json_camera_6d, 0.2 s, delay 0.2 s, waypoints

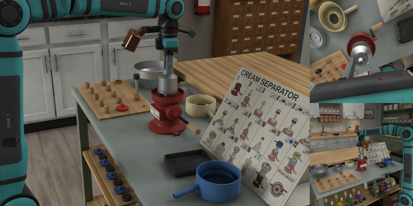R 47 -122 1391, 0 93 38, 17 37 -91, 36. Base. Camera 646, 0 -93 -38
{"arm": {"position": [0.047, -0.122, 1.391], "rotation": [0.985, -0.063, 0.161, 0.173, 0.373, -0.912], "gripper": 0.036}, "base": [0.000, 0.000, 0.000]}

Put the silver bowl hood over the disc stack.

{"arm": {"position": [0.047, -0.123, 1.391], "rotation": [0.985, -0.067, 0.161, 0.175, 0.372, -0.912], "gripper": 0.056}, "base": [0.001, 0.001, 0.000]}
